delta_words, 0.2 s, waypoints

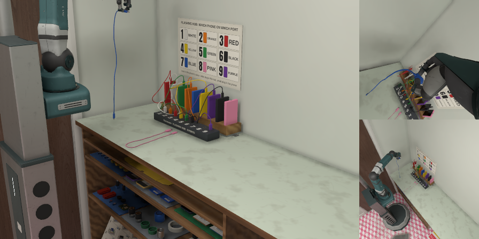R -252 178 2084, 2 100 3, 42 -3 91, 5, tips 18 33 106, 18 60 108, 6 45 63. Base. Camera 732, 0 32 95, 100 1 0

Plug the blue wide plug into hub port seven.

R right 0 tipaway 0 close 5t501509496i502490495m500500500 B500500500
